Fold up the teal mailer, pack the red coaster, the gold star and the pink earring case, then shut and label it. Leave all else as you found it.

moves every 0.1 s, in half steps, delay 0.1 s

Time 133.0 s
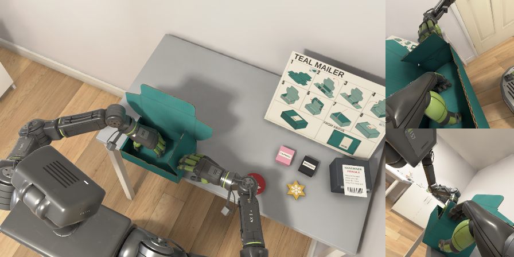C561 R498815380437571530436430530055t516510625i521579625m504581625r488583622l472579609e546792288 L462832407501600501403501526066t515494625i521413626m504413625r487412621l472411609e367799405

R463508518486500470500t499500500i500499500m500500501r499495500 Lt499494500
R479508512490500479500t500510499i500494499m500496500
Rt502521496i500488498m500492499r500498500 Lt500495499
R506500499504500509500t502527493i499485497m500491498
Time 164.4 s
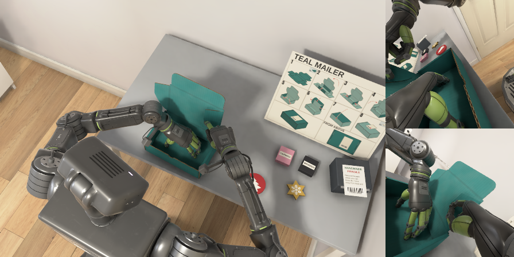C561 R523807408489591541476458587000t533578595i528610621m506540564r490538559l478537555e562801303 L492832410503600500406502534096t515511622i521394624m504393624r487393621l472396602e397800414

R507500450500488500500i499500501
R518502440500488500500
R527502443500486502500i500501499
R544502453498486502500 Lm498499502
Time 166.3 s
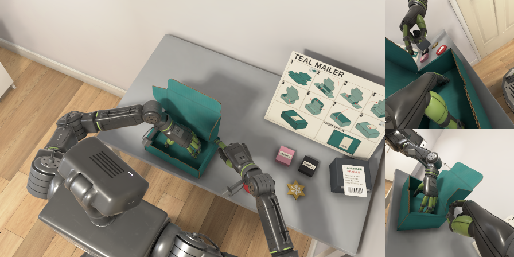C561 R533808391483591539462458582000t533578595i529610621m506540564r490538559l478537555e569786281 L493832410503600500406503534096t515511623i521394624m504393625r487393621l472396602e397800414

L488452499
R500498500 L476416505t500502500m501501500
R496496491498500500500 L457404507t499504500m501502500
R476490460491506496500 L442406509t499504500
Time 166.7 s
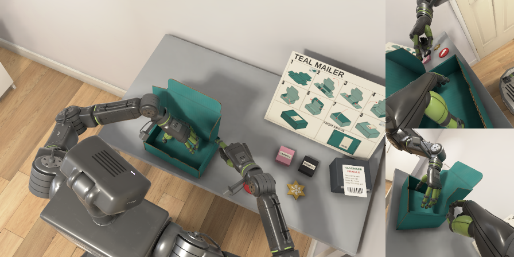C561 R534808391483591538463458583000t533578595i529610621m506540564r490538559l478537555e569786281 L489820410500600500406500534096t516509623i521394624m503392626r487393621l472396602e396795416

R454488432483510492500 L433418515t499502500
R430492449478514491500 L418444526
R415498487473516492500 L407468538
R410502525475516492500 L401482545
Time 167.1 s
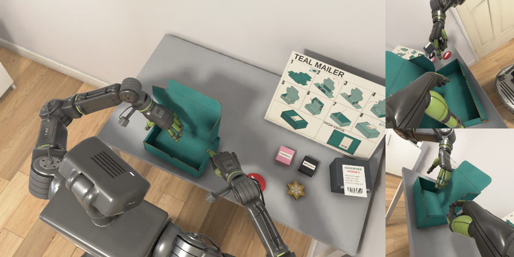C561 R523807381490596527468472590000t533578595i529610621m506540564r490538559l478537555e570782279 L473805415500600501406500534096t515512623i521394624m504393626r487393621l472396602e385787419

R409506547478514491500 L401486547
R420514564481510492500 L403488546
R432524573483506494500 L405488546498498498500
R442534575486506497500 L413490556498492491500
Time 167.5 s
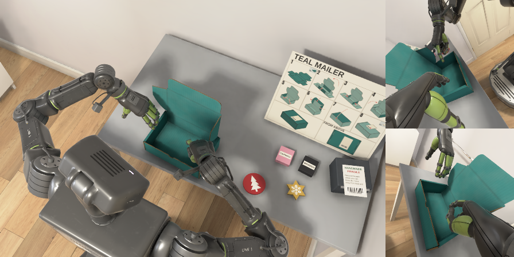C561 R505810392497599511476488596000t533578595i529610621m506540564r490538559l478537555e562799311 L452802425501600500406501534096t515512623i521394624m504393626r487393621l472396602e367782414

R450540575488504497500 L426494565496486483500
R463556561490502498500 L447500568495482476500
R477572548492502498500 L466504568496480472500e467492474
R487576530496500499500 L475504564494478472500
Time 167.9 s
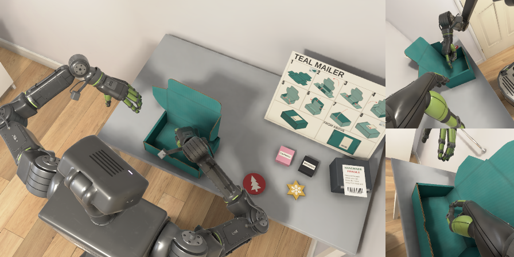C561 R495821407500600502478498598000t533578595i529610621m506540564r490538559l478537555e550804331 L438801440516599498404516523096t515512623i521394624m504393626r487393621l472396602e352777406

R494568515498500500500 L477506563494478472500
R501556504500500500500 L477508563497478470500
R502544498 L478506559496480472500
R503528495 L488504534498488483500
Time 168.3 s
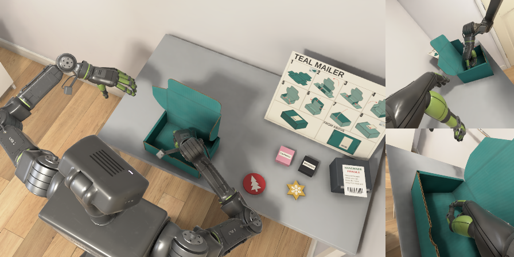C561 R493833411500600501478499598000t533578595i529611621m506540564r490538559l478537555e546808331 L433803454538592498408538506096t515512623i521394624m504393626r487393621l472396602e348779402

R503524495i500498501
Ri500497502 L502500502
Ri500496502
Ri500495502
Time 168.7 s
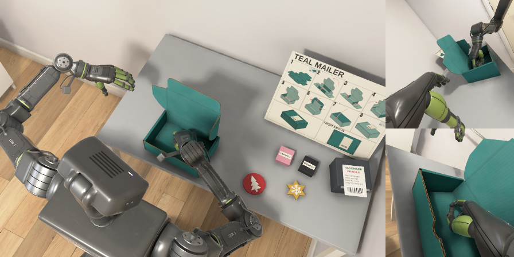C561 R493834411499600504478496598000t533578595i529614620m506540564r490538559l478537555e546809329 L432803457543590499410543503096t515512623i521394624m504393626r487393621l472396602e349781401

R503520497i500494502
Ri500493503 L504498501
L506498501
Ri500493503 L506498501
Ri500492503
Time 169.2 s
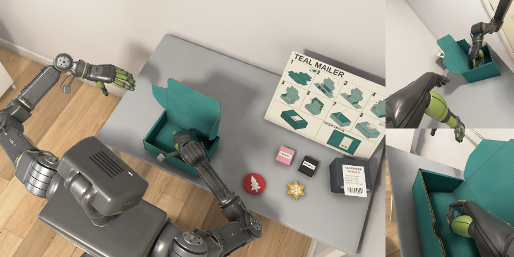C561 R493834411498600505478495597000t533578595i529613620m506540564r490538559l478537555e546809329 L432803457543591499410543503096t515512623i521394624m504393626r487393621l472396602e349781402

hold
Ri500491503
Lt505497501i500497499
Ri500491503 Lt533477502i501487494m500492499r500497499
Ri500491503 Lt557446489i503478488m500481495r499487495l497496498
Ri500490503 Lt554420469i505466475m500467487r497473487l494493495
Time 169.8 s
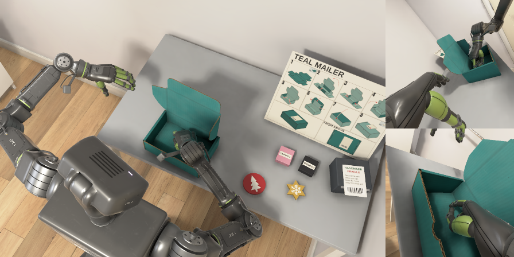C561 R493834411498600505478495598000t533578595i529612621m506540564r490538559l478537555e546809329 L433803457543591499410543503096t524507625i522391623m504392625r487393621l472396602e349781402

Lt517411453i504474479m501464480r496472484l491487489
Ri499490504 Lt487434461i502486487m501474482r496476482l491486487
Ri499489504 Li501496495m501487489
Lt488490496i501500499m500497497r499495495
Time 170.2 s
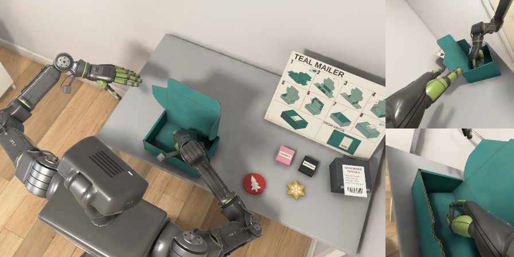C561 R493834412498600505479495598000t533578595i529611620m506540564r490538559l478537555e546809329 L433803457542591499410543503039t573410581i526360601m504352607r483361605l464386595e349781402

Lt496503506i502503503m500520514r500508507l499498498
Lt491511514i502513511m500577520r503555523l502522512
Ri499488504 Lt482516516i503518513m501607483r507597498l511564508
Lt477517511i501523513m501585446r507591456l516579475
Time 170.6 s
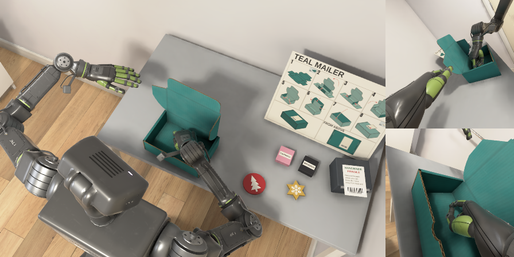C561 R493834412498600505478495598000t533578595i529611621m506540564r490538559l478537555e546809329 L433803457543591499410543503018t558404583i527367608m505376621r483372612l462385594e349781402

Lt481512507i501515507m501538446r500552441l512555452
Ri499488504 Lt490505500i500507502r499512461l507519458
Lt496503500i500504501m500500493r502500485l503501484
Ri499487504 Lt499502501i500497498m500499495r501499494l501499495
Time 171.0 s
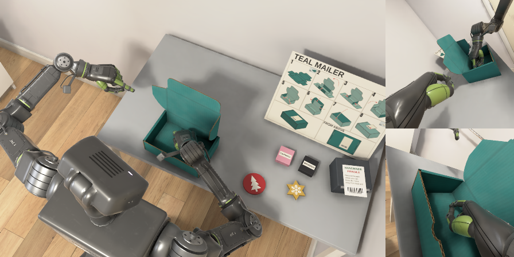C561 R493834412498600505478495598000t533578595i529611621m506540564r490538559l478537555e546809329 L433803457543590499410543503000t534420595i528393624m505461569r489463565l477463560e349781402

L516500512t500501500i501496497r501499497
L543504535500502500500t500501500i501494497l501500498
L562506551500506500500t500500499i501495497l500500499
L569504557500506502500i500496497
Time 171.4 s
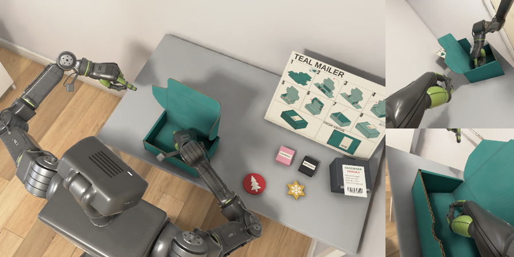C561 R493834412498600505479495598000t533578595i529611621m506540564r490538559l478537555e546809329 L436803461543590499410543503000t533422595i528394624m505460564r490462559l478463555e354783405

Ri499486504 L569506538500512502500i500496497
L566510509502524500500i500496497
L559512485502530500500i501496497
L549510472502530500500i501496497
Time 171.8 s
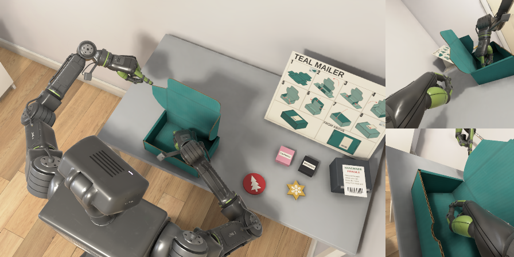C561 R493834412498600505478495597000t533578595i529610621m506540564r490538559l478537555e546809329 L451806469542591493410542513000t533422595i528394624m505460564r490462559l478463555e374786416

L526508459500520500500i501496497e508504500
L493502443500504500500
L471500430500492500500
L475498422500484498500i500496497
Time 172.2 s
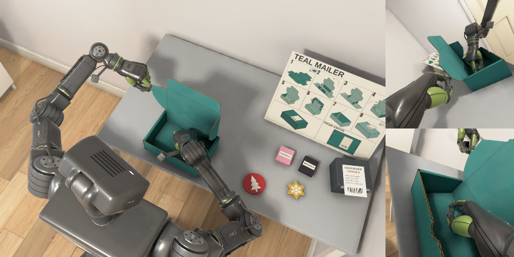C561 R493834412498600505478494597000t533578595i529610621m506540564r490538559l478537555e546809329 L457808460540591488413542526000t533422595i528394624m505460564r490462559l478463555e375788416

L494500421498478500500i501496497
L516498420498476500500i502494496
Ri499487503 L533496426500472500500i504493495
L541496440500468500500i504492494
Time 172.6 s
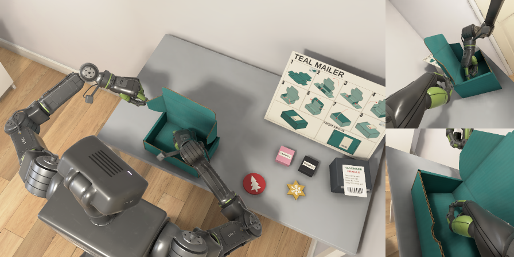C561 R493834412498600505478495598000t533578595i528610621m506540564r490538559l478537555e546809329 L454808444541591495410542512000t533422595i526396625m505460564r490462559l478463555e358788405

L547496455500466500500i504493494
Ri499486504 L554496469500466500500i504494495
Ri499485504 L564496490500470498500i503496497
L570496516500474498500i502496497
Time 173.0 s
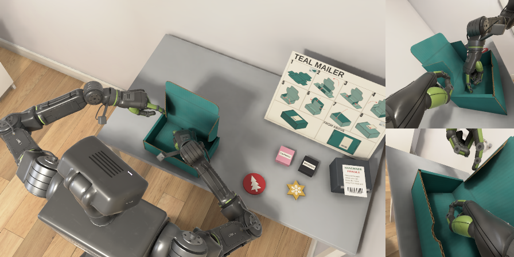C561 R493834412498600505478495598000t533578595i529611621m506540564r490538559l478537555e546809329 L464807434541591505410541489000t533422595i529391620m505460564r490462559l478463555e354786403

L558496526500480498500i501495498
Ri499484505 L529498515i500497499
Li499497500
hold
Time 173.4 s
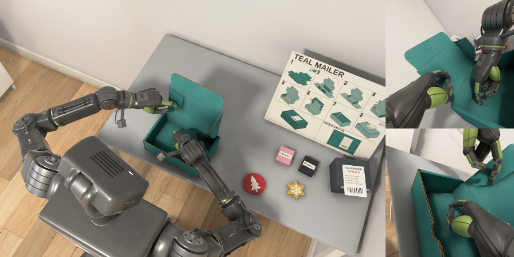C561 R493834412498600505479495598000t533578595i529610621m506540564r490538559l478537555e546809329 L475807437541591511413543476000t533422595i531389618m505460564r490462559l478463555e364793407

R504522491 Li498498501
hold
Li497499501
hold
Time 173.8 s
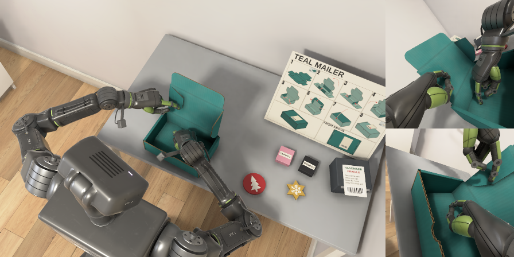C561 R493834412498600505479495598000t533578595i529610621m506540564r490538559l478537555e546809329 L474807437541590511413543477000t533422595i530389619m505460564r490462559l478463555e364793407

hold
Li498500501
Li498500501
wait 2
Ri498484505 Li498501501
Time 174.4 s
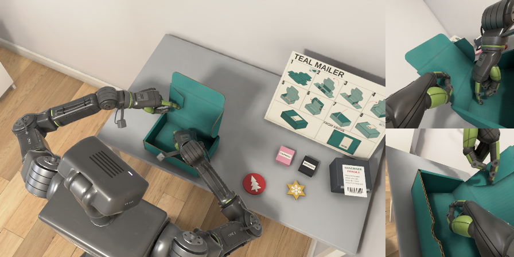C561 R493834412498600505479495598000t533578595i529610621m506540564r490538559l478537555e546809329 L474807437541590511413543477000t533422595i529389621m505460564r490462559l478463555e364793407

hold
hold
Li498501500
Ri499484504
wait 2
L489500495500502502500
L465500484500508502500
Ri498484504 L447500480500512500500
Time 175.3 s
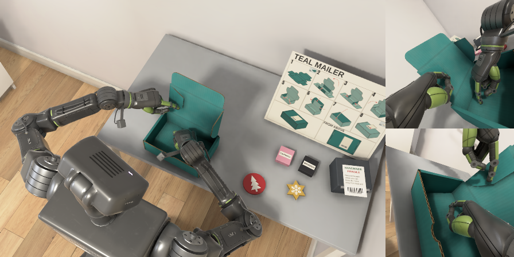C561 R493834412498600505479495598000t533578595i529610621m506540564r490538559l478537555e546809329 L473807437541591511412542477000t533422595i528390621m505460564r490462559l478463555e362792406

L440500486500514500500
L438500500498514500500
L440500519498514500500i501500500
R507504489 L436502530500514502500
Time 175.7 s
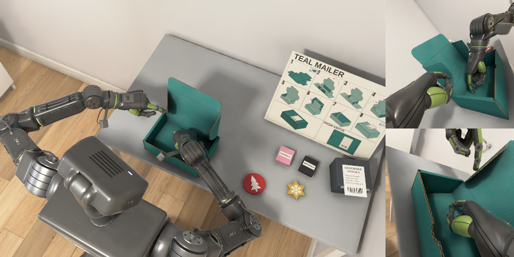C561 R493834412498600505479495598000t533578595i529610621m506540564r490538559l478537555e546809329 L461807434542591507411543486000t533422595i527390622m505460564r490462559l478463555e350783401

R507470489 L427500532500518502500
R508436483493500496500 L421498515498520498500i501500500
R512414474500500498500i500502499 L421496486499518494500
R520422459504500501500i501510498 L431494462501514494500e451428462
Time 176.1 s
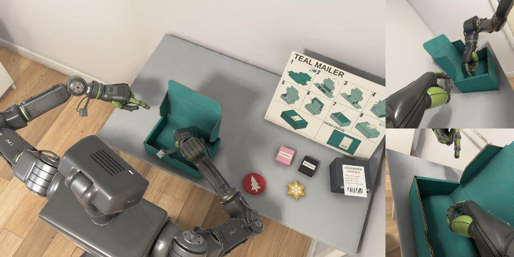C561 R494827410499600502478498598000t533578595i527595625m506540564r490538559l478537555e547807331 L445808440543590501410543497000t533422595i528390622m505460564r490462559l478463555e343777397

R526442449506498501500i501511497 L448492449501510496500e459396472
R533458446508498502500i501510497 L461494448499508496500
R539466439508496502500 L477496466499506496500
R545466428510496502500 L491498488e497468495
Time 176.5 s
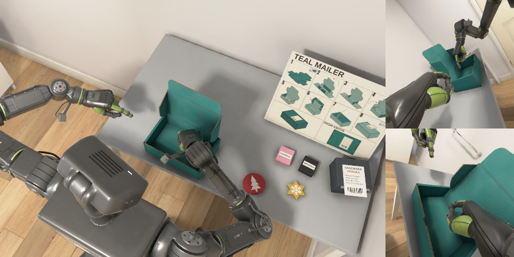C561 R499814400499600507478493597000t533578595i528606622m506540564r490538559l478537555e554803326 L432807431546589498411546505000t533422595i529390622m505460564r490462559l478463555e334754391

R555470429509492504500 Le498506498
R565472433509488504500 L500498498
R575478441509484504500
R582482447509480504500
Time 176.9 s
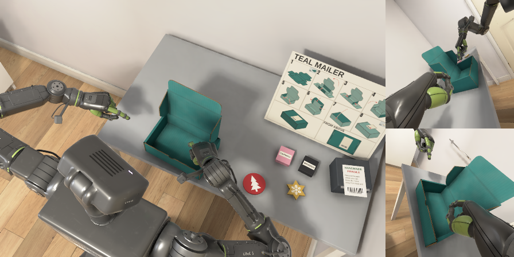C561 R511807386496599514472485595000t533578595i529610621m506540564r490538559l478537555e565796304 L431807430547588497412547506000t533422595i529390622m505460564r490462559l478463555e334750390

R583484451511478507500
R581488453513478507500
R565496459514480509500 L500498498
R542504471516484510500
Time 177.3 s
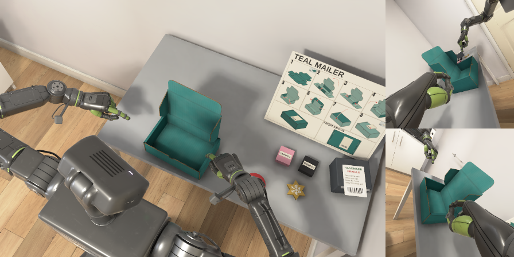C561 R528804375490597522458476588000t533578595i529610621m506540564r490538559l478537555e571775274 L431807429547588497412547506000t533422595i529390622m505460564r490462559l478463555e334750390

R532508479518488510500
R525510481516488510500
R522512485514490509500
R522512486512492509500
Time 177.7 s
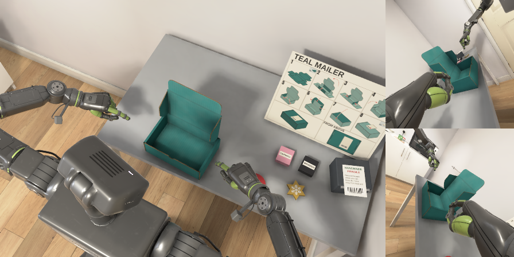C561 R535805369480593532451462579000t533578595i529610621m506540564r490538559l478537555e571754264 L431806429547588497412547506000t533422595i529390622m505460564r490462559l478463555e334750390

R520510486513494507500
R510504492509496504500
hold
hold
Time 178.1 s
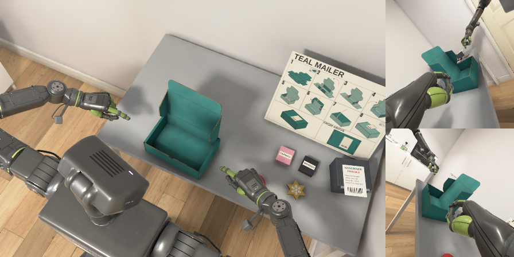C561 R539807367474589539450454573000t533578595i529610621m506540564r490538559l478537555e570749263 L431806429547588497412547506000t533422595i529390622m505460564r490462559l478463555e334750390

hold
hold
hold
R498498498 L498498500
hold
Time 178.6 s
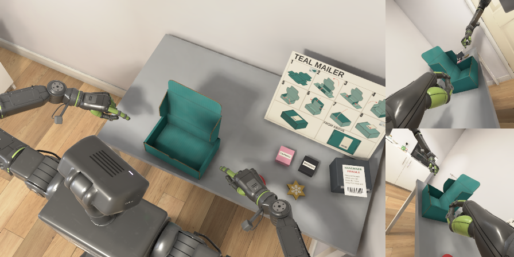C561 R539807367474588539450453573000t533578595i529610621m506540564r490538559l478537555e570749263 L431806429547588497412547506000t533422595i529390622m505460564r490462559l478463555e334750390

hold
R498498500
Rt499497502m500499501
Rt498482517i498499502m499497514
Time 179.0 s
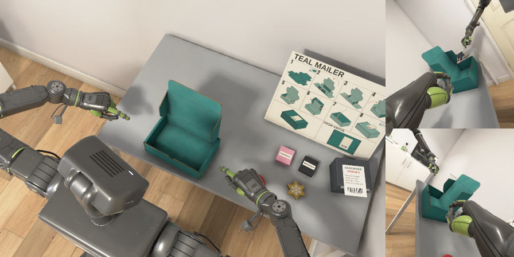C561 R539807367474588539450453573000t533578595i529610621m506540564r490538559l478537555e570748263 L431806429547588497412547506000t533422595i529390622m505460564r490462559l478463555e334749390

Rt493452531i497497503m499513544r500500502l501501501
Rt487427527i496496502m500547557r500501505
Rt486432513i497496502m501559545l501501504
Rt488452499m501549519
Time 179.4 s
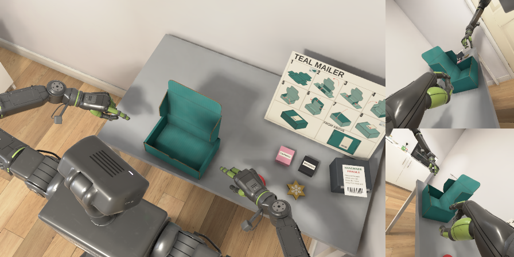C561 R539807367474589539450453573048t524522627i525606624m505564617r490538562l479538556e570748263 L431806429547588497412547506000t533422595i529390622m505460564r490462559l478463555e334749390

Rm501526502l500501503
Rt497490497m501514499r500501501
Rr500501501
R502498500m500504500r500501501
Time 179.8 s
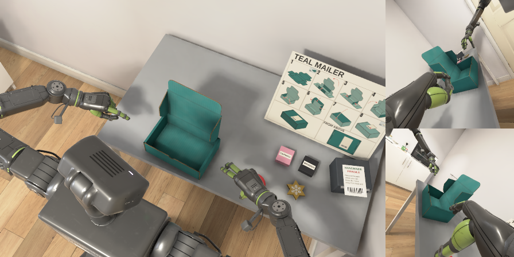C561 R539807367474588539450453573096t515489623i524606624m506604625r490539564l478539559e570748263 L431806429547588497412547506000t533422595i529390622m505460564r490462559l478463555e334749390

R511500505492510498500r500501501
R522500509485522494500
R528500513481528492500r500500501e501474506
R531498515481528492500e503454521
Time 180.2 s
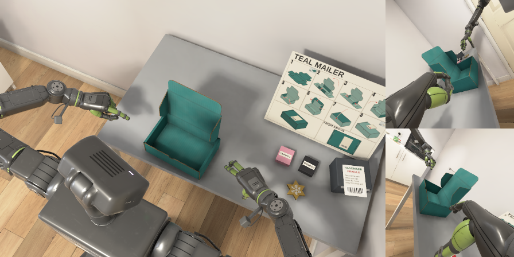C561 R542807368480592534457460581096t515488623i524606624m506606625r490540565l478539559e570746264 L431806429547588497412547506000t533422595i529390622m505460564r490462559l478463555e334749390

R531498517481530494500e504418546
R527498516481528494500 L500498500
R525500516481528492500
R527500516481528492500
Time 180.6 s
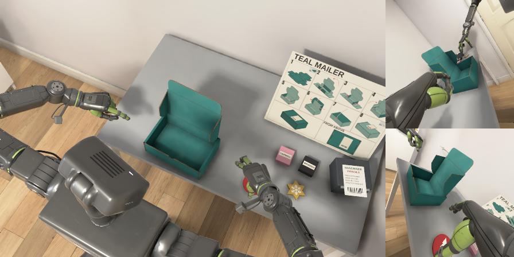C561 R549808371491597523474475593096t515488623i524606624m506606625r490540566l478539559e571730273 L431806429547588497412547506000t533422595i529390622m505460564r490462559l478463555e334749390

R529502517481528492500
R531504515479530491500
R531508515479530491500
R531516515481528492500
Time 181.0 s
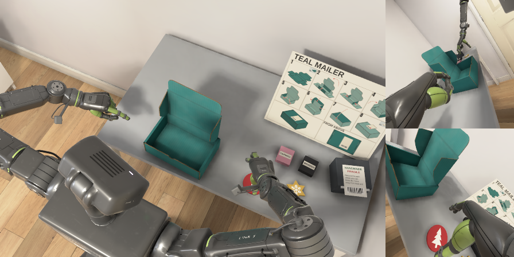C561 R556809375501600509495491599096t515488623i524606624m506606625r490540566l478539559e563707296 L431806429547588497412547506000t533422595i529390622m505460564r490462559l478463555e334749390

R524538512487520495500e478492587
R515562506493512496500e508528565
R508550500497506497500e514530538
R503520497e505512513
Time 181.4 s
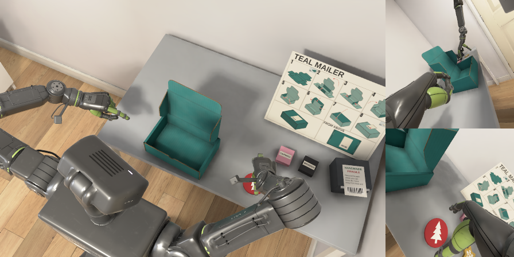C561 R560819377505600499508500600096t515488623i524606624m506606625r490540566l478539559e558704316 L431807429547588497412547506000t533422595i529390622m505460564r490462559l478463555e334749390

Re500502500
hold
hold
R502524498
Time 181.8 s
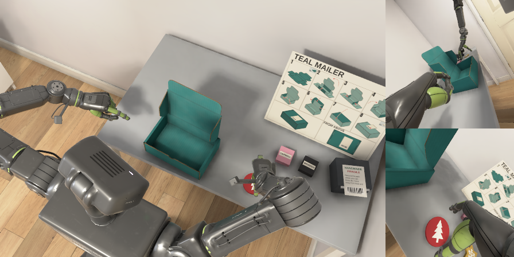C561 R560820377505600500509500600096t515488623i524606624m506606625r490540566l478539559e559706317 L431807429547588497412547506000t533422595i529390622m505460564r490462559l478463555e334749390

R504548499
R504550499
R502538498
R498530498
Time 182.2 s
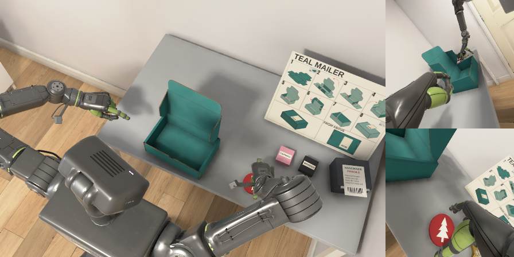C561 R561829377505600499508500600096t515488623i524606624m506606625r490540566l478539559e562712321 L431807429547588497412547506000t533422595i529390622m505460564r490462559l478463555e334749390

R499524496
R501514496
Re506508501
hold
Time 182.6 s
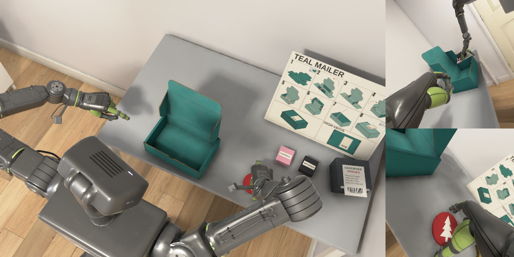C561 R561832377506600501508499600096t515488623i524606624m506606625r490540566l478539559e564716323 L430806429547588497412547506000t533422595i529390622m505460564r490462559l478463555e334749390

R500506498
Rt500506502i500496501m500495501
R500504498t500510502i500493501m500494501
R500502498t500509501i500493500
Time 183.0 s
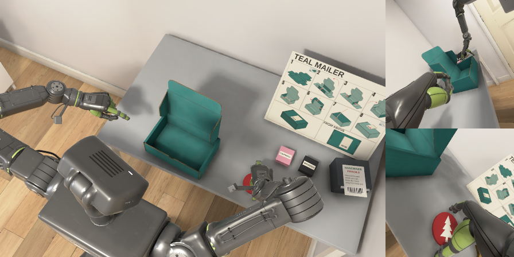C561 R561832377506600501508498600096t515490624i524603625m506606625r490540566l478539559e565717322 L431807429547588497412547506000t533422595i529390622m505460564r490462559l478463555e334749390

Ri500494500m500494500
Rt500504500i500495500
Rt500505500i500493500m500494500
Rt500506500m500493501
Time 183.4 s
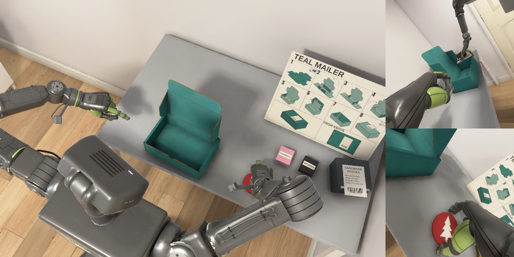C561 R561832377506600501508499600088t515497624i524597625m506602624r490540566l478539559e564716323 L431807429547588497412547506000t533422595i529390622m505460564r490462559l478463555e334749390

Rt500506500i500492501m500493501
Rt500503501i500497501m500494501
Rt500501501
Rt500501500m500495500
Rt500499500i500499500m500495500
Rm500495500
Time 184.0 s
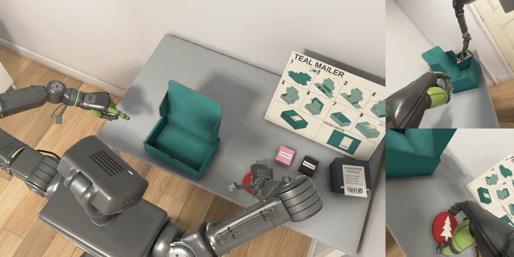C561 R561832377506600501508499600081t515499625i524594625m506596625r490540566l478539559e564716323 L431807429547588497412547506000t533422595i529390622m505460564r490462559l478463555e334749390

Rm500495500
Rm500495500
Rm500499500
Rt500505501i499496501m500499501
Rt500510501i499494501m500496500r500500498l501501498
R499494494t501513501i499492501m500494500r500500497
R501482494l501500497
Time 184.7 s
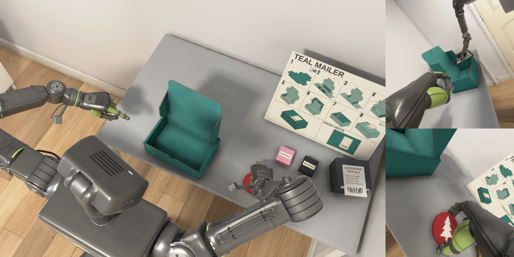C561 R561832377506600501508499600079t515499625i524594625m506593625r490540566l479539559e564716322 L431806429547588497412547506000t533422595i529390622m505460564r490462559l478463555e334749390

R500458498m500494500r500500497l500500498
R500438498t500511501r500500497l500500498
R498420498r500500497l500500498
R498410498r500500497l501501498e466438449
